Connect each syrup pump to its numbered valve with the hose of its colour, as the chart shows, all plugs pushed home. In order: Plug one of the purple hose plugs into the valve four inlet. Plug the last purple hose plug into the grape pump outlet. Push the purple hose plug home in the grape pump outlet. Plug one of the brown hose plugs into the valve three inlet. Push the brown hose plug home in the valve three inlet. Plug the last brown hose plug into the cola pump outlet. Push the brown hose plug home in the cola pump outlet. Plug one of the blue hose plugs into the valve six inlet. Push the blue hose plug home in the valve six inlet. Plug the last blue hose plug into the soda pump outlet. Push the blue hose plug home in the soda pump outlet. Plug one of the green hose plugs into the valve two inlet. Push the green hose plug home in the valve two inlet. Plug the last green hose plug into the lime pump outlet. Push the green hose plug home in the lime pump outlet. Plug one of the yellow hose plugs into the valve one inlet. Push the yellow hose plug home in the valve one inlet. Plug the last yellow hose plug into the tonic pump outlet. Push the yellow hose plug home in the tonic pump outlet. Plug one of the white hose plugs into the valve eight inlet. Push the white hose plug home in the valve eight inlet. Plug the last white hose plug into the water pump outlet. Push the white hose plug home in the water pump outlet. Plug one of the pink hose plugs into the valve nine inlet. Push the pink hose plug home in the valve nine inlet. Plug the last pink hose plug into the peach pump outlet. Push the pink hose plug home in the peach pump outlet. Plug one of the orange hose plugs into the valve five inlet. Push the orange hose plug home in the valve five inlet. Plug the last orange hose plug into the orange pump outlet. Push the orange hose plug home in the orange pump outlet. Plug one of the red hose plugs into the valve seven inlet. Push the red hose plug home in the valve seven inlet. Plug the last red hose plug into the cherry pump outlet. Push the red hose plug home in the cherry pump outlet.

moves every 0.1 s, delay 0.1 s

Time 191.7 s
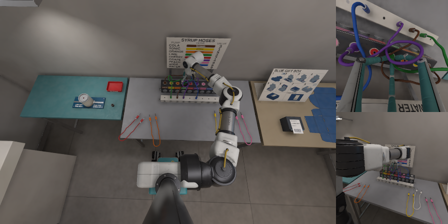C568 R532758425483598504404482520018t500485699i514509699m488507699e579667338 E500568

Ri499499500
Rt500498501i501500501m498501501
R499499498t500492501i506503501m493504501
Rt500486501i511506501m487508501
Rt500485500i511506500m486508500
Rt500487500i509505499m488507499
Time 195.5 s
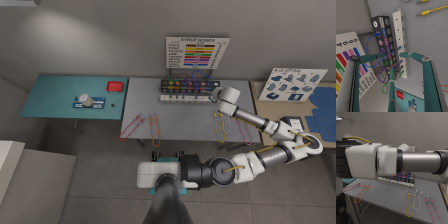C568 R572727378489583555437537432052t500468700i528516700m472516699e639655273 E500568

R546567469518477478500
R537559462516479479500
R530552459514482480500
R526548457513483481500
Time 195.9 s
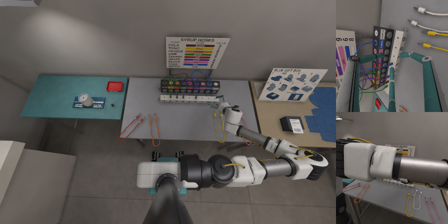C568 R589750369494571570472566430052t500468700i528516700m472516699e641658253 E500568

R521547459512485482500
R517547464511486483500
R510546474509488486500
R504544486506491490500
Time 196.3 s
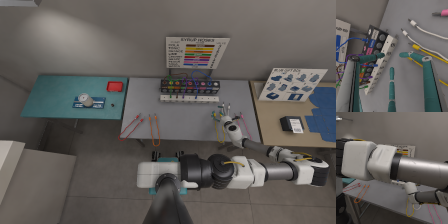C568 R596764359496564577494577436052t500468700i528516700m472516699e641658251 E500568

R499537496
R498530502502497497500
R498520503
hold
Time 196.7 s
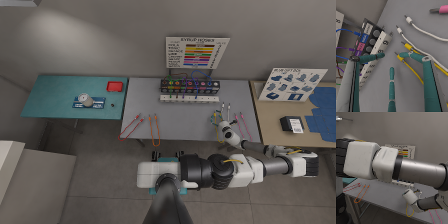C568 R597778357495560580503580440052t500468700i528516700m472516699e640664260 E500568

R498502500500500500500
hold
hold
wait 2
R498498500
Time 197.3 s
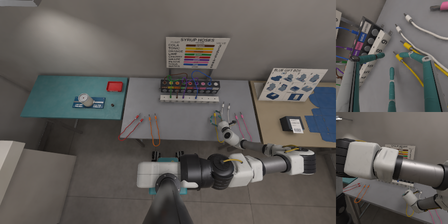C568 R597779358495560580503580440052t500468700i528516700m472516699e640665260 E500568

hold
R498498500
R498498500
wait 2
R501507502500502500500t500504500i497498500m503498500
R503516505500503500500t500505500i495497500m504498500
R503522506499503500500t500505500m504498500
